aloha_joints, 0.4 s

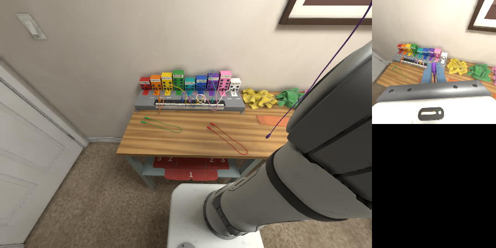R joints 60 -8 77 55 93 113, 393 -210 567, 79 28 -55, 34 -94 1, 10. Torso joints 350. Base. Camera 1 151 578, 65 1 -76, 2 -100 0
[1.047, -0.139, 1.342, 0.964, 1.624, 1.969, 0.10, 0.350, 0.000, 0.000, 0.000]

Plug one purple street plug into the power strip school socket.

[1.047, -0.139, 1.342, 0.964, 1.625, 1.969, 0.00, 0.350, 0.000, 0.000, 0.001]
